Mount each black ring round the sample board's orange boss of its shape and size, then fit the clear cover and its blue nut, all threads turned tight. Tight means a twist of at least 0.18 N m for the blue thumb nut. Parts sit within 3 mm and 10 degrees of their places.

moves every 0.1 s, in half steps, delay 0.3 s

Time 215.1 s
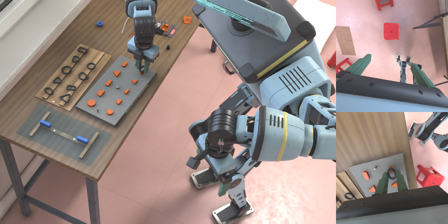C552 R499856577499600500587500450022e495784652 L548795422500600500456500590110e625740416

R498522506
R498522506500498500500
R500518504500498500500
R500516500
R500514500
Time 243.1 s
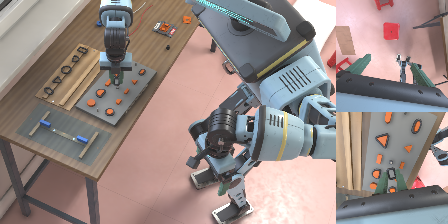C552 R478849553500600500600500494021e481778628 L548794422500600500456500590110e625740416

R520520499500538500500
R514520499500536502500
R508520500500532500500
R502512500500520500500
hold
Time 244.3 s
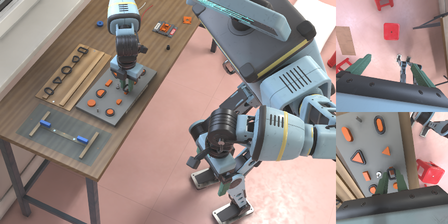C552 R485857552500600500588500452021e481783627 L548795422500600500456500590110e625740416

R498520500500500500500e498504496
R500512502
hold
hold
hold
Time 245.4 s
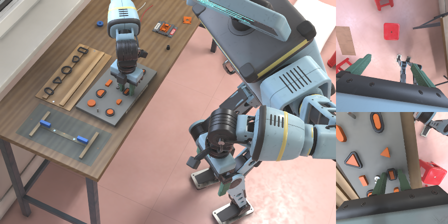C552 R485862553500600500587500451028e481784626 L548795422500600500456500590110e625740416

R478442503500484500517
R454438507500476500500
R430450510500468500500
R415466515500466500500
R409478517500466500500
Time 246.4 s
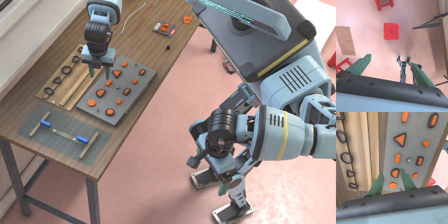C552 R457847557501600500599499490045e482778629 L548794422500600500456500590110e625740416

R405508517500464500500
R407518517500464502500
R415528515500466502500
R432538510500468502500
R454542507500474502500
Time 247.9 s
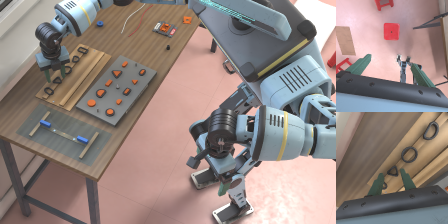C552 R418861563500600500588500547045e477789610 L548795422500600500456500590110e625739415

hold
R500498500500500502480
hold
R500500500500500500500
hold
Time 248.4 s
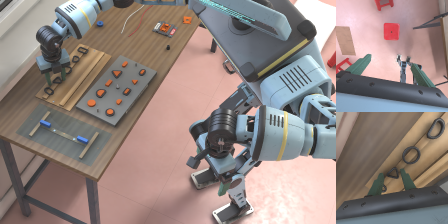C552 R418863563500600500588500547044e477790609 L548795422500600500456500590110e625739415

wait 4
R502502500
hold
hold
hold
R512472501500508500500
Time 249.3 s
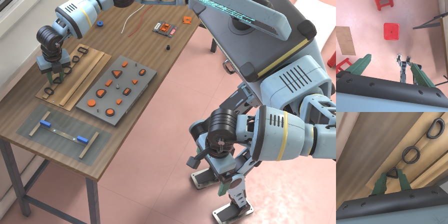C552 R418863563499600500588501547032e477790610 L548795422500600500456500590110e625739415

R526442501500518500500e502460534
R552434501500528500500
R578446504500534498500
R592460505500536498500
R600474502500536498500
R602486502500536498500
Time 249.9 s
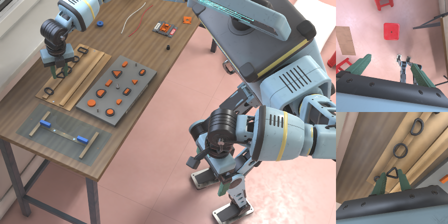C552 R427852563499600500595501532032e479782621 L548795422500600501456500590110e625740416

R602494502500536498500e519490545
R602498502500536498500e518490539
R604500502502536498500
R604504502500536498500
R604512504500536498500
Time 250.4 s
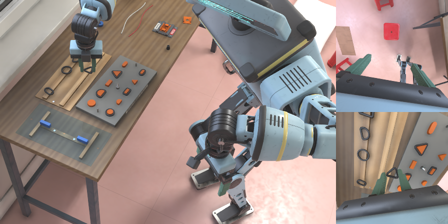C552 R454847564499600500600501499032e484778635 L548795422500600501456500590110e625740416

R602518504500536498500
R596528503500536498500e504508508
R574538502500532498500 Le500502500
R546542501500524498500
R522528503502514498500
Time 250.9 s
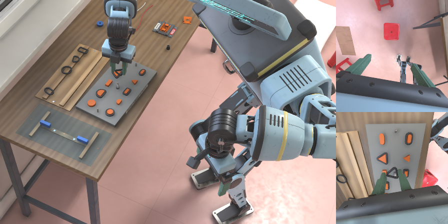C552 R480849565500600500595500469032e487780641 L548795422500600501456500590110e625739415

R506506500
hold
hold
R498514500e498500496
R496528500500500502500e496502494
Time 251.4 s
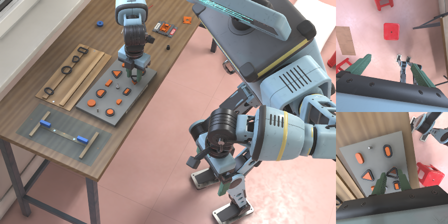C552 R491857566501600500587500451032e487783640 L548795422500600500456500590110e625740415

R498528500e498510498
R500520500e498508498
R500512500
hold
hold
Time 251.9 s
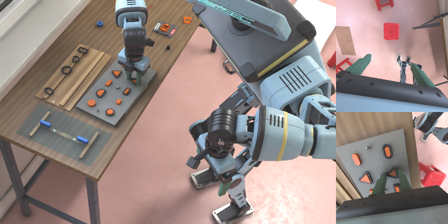C552 R491861566500600500587500452032e486784639 L548795422500600500456500590110e625740415

hold
R500504500500500500510
R500504500500500500507
hold
hold
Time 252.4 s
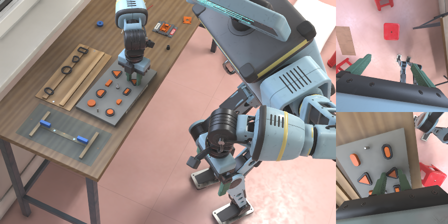C552 R491862566500600500587500452037e486784639 L548795422500600500456500590110e625740416

R498496500500498500500
R496476500500492500500
R492456502498484500500
R484454509498474500500
R475462515500468500500
R463468520500464500500
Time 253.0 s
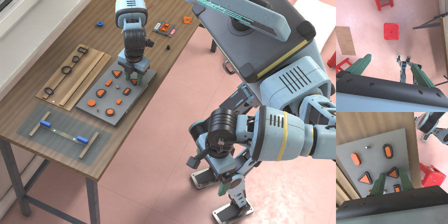C552 R490859566499600500589500455039e487783640 L548795422500600500456500590110e625740416

R455472527500464500500
R454478531500464500500
R452484535500464500500
R450490537500464500500e517492523
R450492539500462500500
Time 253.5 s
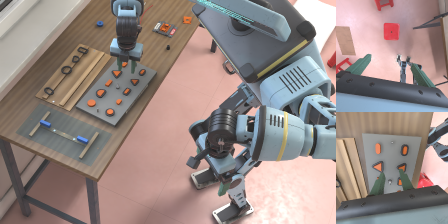C552 R481849571500600499599500485039e491780647 L548795422500600501456500590110e625740416

R452496539500462500500
R452500541500464500500
R450502543500464500500
R450502543500464502500
R450502543500462502500
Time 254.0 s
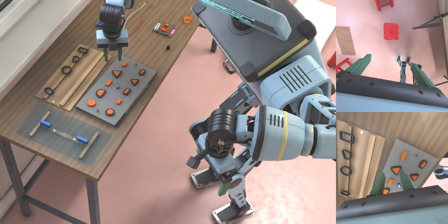C552 R468847581500600499598500520039e496779653 L548795422500600500456500590110e625740415

R450502541500462500500
R452504541500464500500
R452506541500464500500
R452510539500464502500
R454514537500464502500e494496494
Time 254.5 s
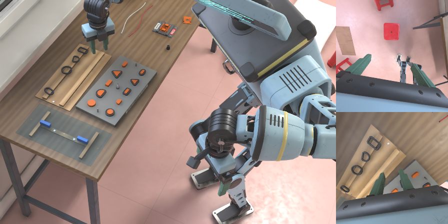C552 R454847593500600499585500552039e498781656 L548795422500600500456500590110e625740415

R458518534500462500500
R464522530500462500500
R475530521500464502500
R485532515500468502500
R492520506502480500500
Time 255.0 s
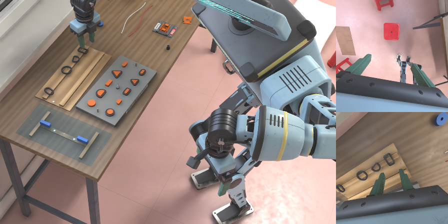C552 R442851603501600499562500578039e497781655 L548795422500600500456500590110e625740415

hold
R500500500
hold
hold
hold
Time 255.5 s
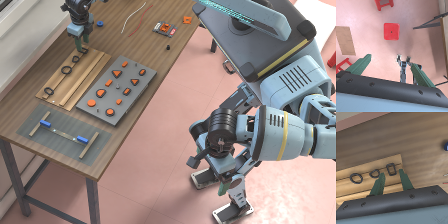C552 R439856606501600500546500589039e496782653 L548795422500600500456500590110e625740415

R498516498498496500500
R498530498498492502500
R500532500500492502500
R500526500
R500514500500500500500
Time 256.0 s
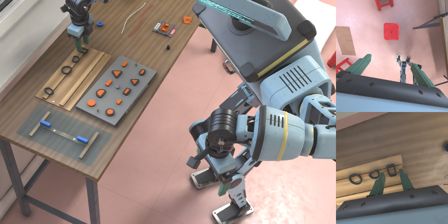C552 R439860606500600499544501590039e496783653 L548795422500600500456500590110e625740415

hold
hold
R500500500500500500480
hold
hold
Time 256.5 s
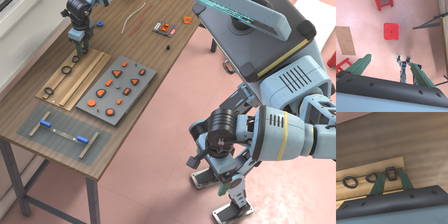C552 R439863606500600500543500591039e495784653 L548795422500600500456500590110e625740415

hold
hold
R500500498500500500493
R500500498500500500504
hold
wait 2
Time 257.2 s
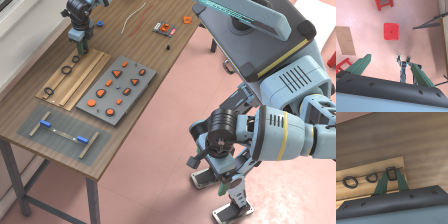C552 R439863605500600500543500591025e495784652 L548795422500600500456500590110e625740415

hold
R500482500500510500500
R502466498500520500500
R506462492500528500500
R509468485500534500500
R515468475500536500500
R520470469500536500500
R524472465500536500500e496484496
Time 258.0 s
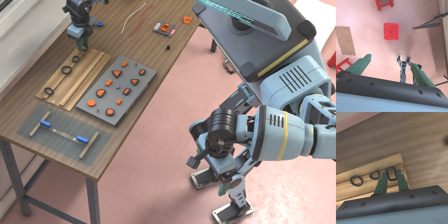C552 R440856604499600500557501582025e496782654 L548795422500600500456500590110e625740415

R526476460500538498500
R526482456500538498500
R527486454500536500500
R529490454500536500500
R531494454500536500500
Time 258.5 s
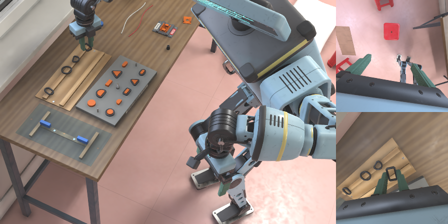C552 R445850596499600500580501560025e495780653 L548795422500600501456500590110e625740415

R531498454500536498500
R531500454500538498500
R529502454500538500500
R529504452500536500500
R529506454500536500500
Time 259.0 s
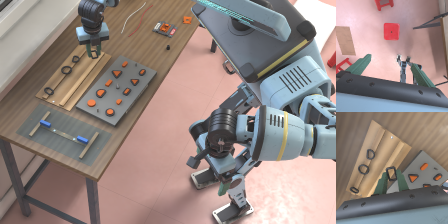C552 R453847584500600500595500530025e492779649 L548795422500600500456500590110e625740416

R530510456500538500500e482492471
R528514458500538500500e482494467
R524516461500536500500
R522522467500536500500
R519526475500538500500
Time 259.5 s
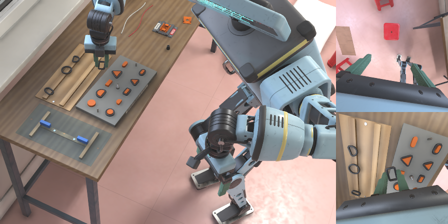C552 R461849571500600500600500495025e488778642 L548795422500600500456500590110e625740416

R511526483500538500500
R507524490500534500500
R502514496500520500500
hold
R500500500
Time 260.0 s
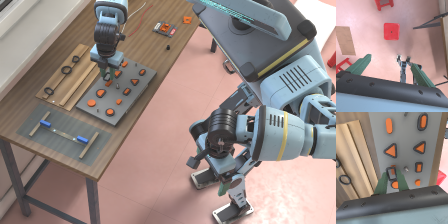C552 R467855563500600500590500457025e484781635 L548795422500600500456500590110e625739415

hold
R500502500
R502514498
R504524498500502500500
R502526500
R500520502
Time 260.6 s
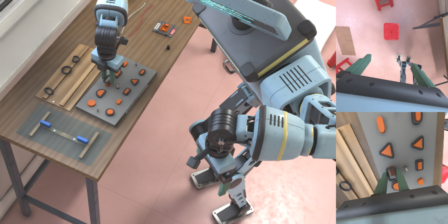C552 R467857562500600500588500452025e484781635 L548795422500600500456500590110e625739415

R500512500
hold
hold
R500502500500500498510
R500502500500500498507
hold
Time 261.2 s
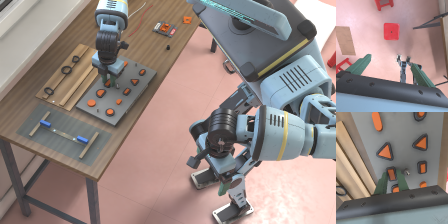C552 R467862562500600500587500451025e484784634 L548795422500600500456500590110e625739415

hold
R500494502
R494470502500498502500
R484446505500496502523e505474510
R459440514500494500500e504470508
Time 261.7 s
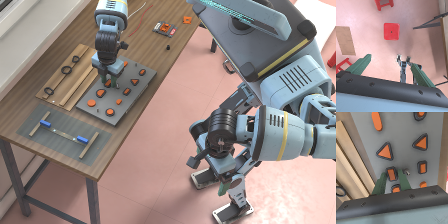C552 R467862562500600500587500452032e484784634 L548795422500600500456500590110e625739415

R435450524500492500500
R420468531500490500500
R414482533500490500500
R412494535500490500500
R414502533500490500500
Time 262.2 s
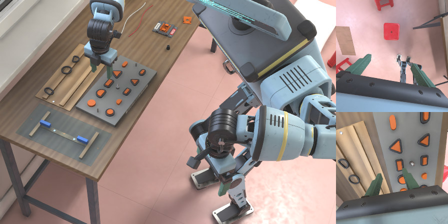C552 R459850565500600500590500455055e485778636 L548795422500600501456500590110e625740415

R414516533500490500500
R420528531500490500500
R439536523500492502500
R463538514500492502500
R482526507
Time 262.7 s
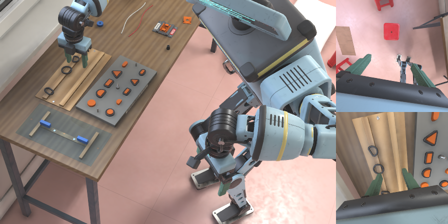C552 R435849574501600500593499464055e483780633 L548795422500600500456500590110e625740415

hold
hold
hold
R502518500
R502532502502500502500e496506492
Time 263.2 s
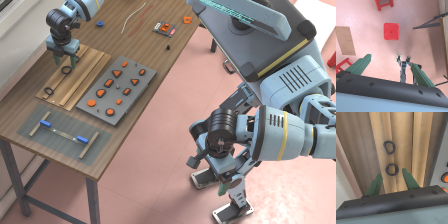C552 R426856578500600500595499469055e481784628 L548795422500600500456500590110e625740415

R502534502
R500524498
R500516500
hold
hold
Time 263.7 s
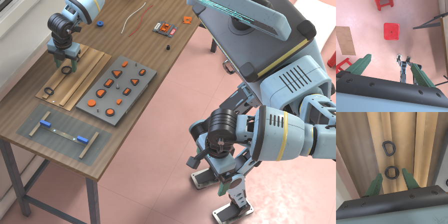C552 R426862578500600501595501469055e481786627 L548795422500600500456500590110e625740415

R502500500500500500480
hold
hold
hold
hold
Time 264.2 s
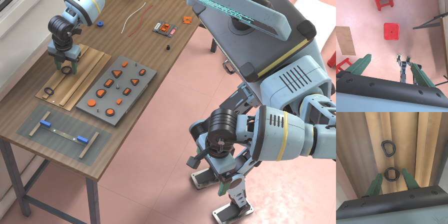C552 R426863578499600501595501469053e481786627 L548795422500600500456500590110e625740415

R500500500500500500493
R500500500500500500504
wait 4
R506470492500494500500
R513440479500486500500
R526434456500478500500
R540444436500472498500
R550460423500470498500
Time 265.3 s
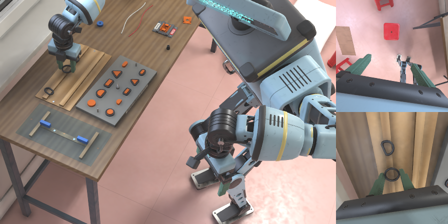C552 R427857576499600500597501474041e481783628 L548795422500600500456500590110e625740415

R553476417500470498500e490484467
R555492415498470498500e488486457
R555502415498470498500e487498453
R555514417498470500500e487506447
R552528423500472500500
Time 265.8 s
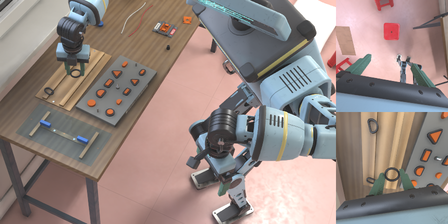C552 R441847555500600500600500502041e479778621 L548795422500600500456500590110e625740415

R539536440500476500500
R526544462500480498500
R511528483498488500500
R504510496
R500500500500500500500
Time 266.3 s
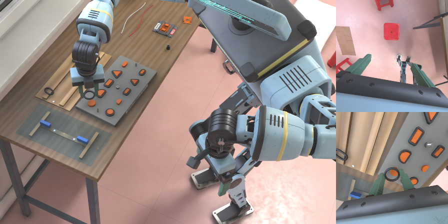C552 R452854538500600501597500525041e477781609 L548795422500600500456500590110e625739415

hold
hold
R500512500
R502526500
R502528500
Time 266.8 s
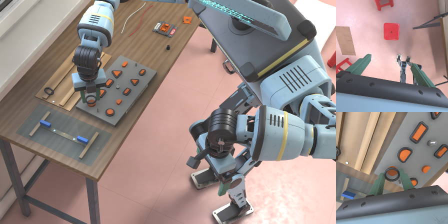C552 R453856537500600500596500528041e477783608 L548795422500600500456500590110e625740415

R502520500
R500510500
hold
hold
R500500500500500500510
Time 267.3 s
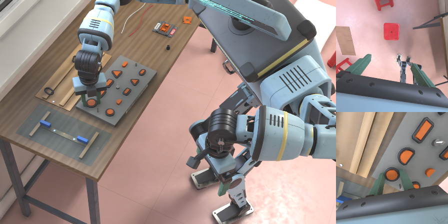C552 R453862537500600500596500528041e477785607 L548795422500600500456500590110e625740415

R500500500500500500507
hold
hold
R498496500
R488466503500492500500
R474436507500484500491
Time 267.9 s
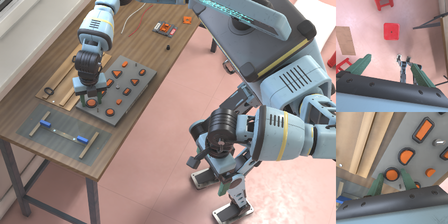C552 R453862537500600500596500528048e477785607 L548795422500600500456500590110e625740415

R447434519500474500500
R419452529500466500500
R402472534500464500500
R396490534500462500500
R400506534500464500500
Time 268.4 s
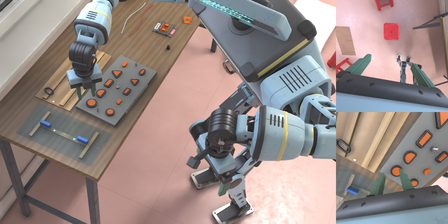C552 R445850540500600500591500542039e477781608 L548795422500600500456500590110e625740415

R406520531500466502500
R425534524500468502500
R447544517500472502500
R471534510500482502500
R488516503
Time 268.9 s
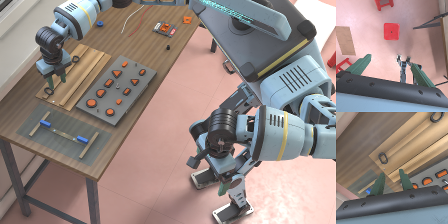C552 R420849548501600500574500567039e476784599 L548795422500600500456500590110e625740415

hold
hold
R502516500
R504532500
R504534500
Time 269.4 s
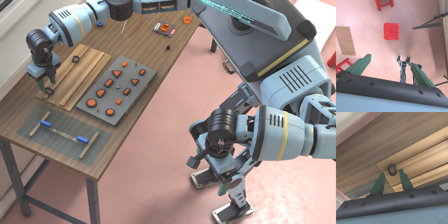C552 R413856550500600500564500577039e477789591 L548795422500600500456500590110e625740415

R502526498
R500514498
hold
hold
R500500500500500500480
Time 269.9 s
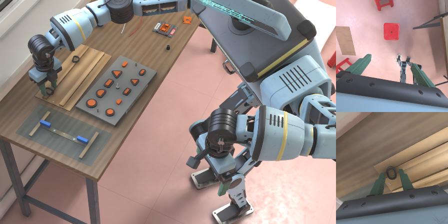C552 R413863550500600500564500577039e477793590 L548795422500600500456500590110e625740415

hold
hold
hold
hold
R500500500500500500493
R500500500500500500504
